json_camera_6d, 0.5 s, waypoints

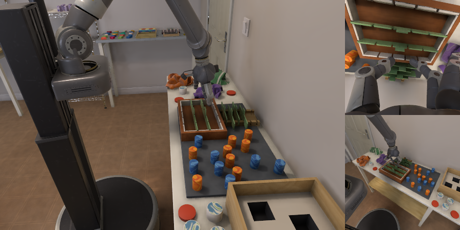R 164 -78 1062, 20 82 54, -12 -53 84, 38, tips 0 -32 175, 30 122 160, 0 29 178, -30 122 160. Camera 1453, -4 -85 -53
{"arm": {"position": [0.164, -0.078, 1.062], "rotation": [-0.972, 0.235, 0.008, -0.121, -0.529, 0.840], "gripper": 0.038, "thumb": [0.000, -0.032, 0.175], "index": [0.030, 0.122, 0.160], "middle": [0.000, 0.029, 0.178], "ring": [-0.030, 0.122, 0.160]}}

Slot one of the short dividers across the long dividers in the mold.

{"arm": {"position": [0.252, -0.079, 1.080], "rotation": [-0.998, 0.020, 0.058, 0.039, -0.527, 0.849], "gripper": 0.038, "thumb": [0.000, -0.032, 0.175], "index": [0.030, 0.126, 0.155], "middle": [0.000, 0.029, 0.178], "ring": [-0.030, 0.126, 0.155]}}
